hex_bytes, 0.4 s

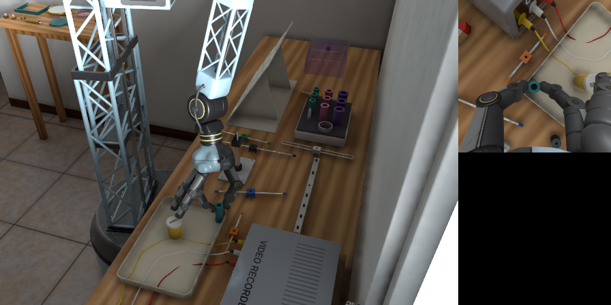R -31 869 899, 9 92 -38, -94 -4 -33, 17, tips 0 -23 175, 30 117 163, 0 18 177, -30 118 163. Camera 937, 0 61 79, 100 0 0

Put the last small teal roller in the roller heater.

85C805714800800800FB7800800800800778852800800800800782855
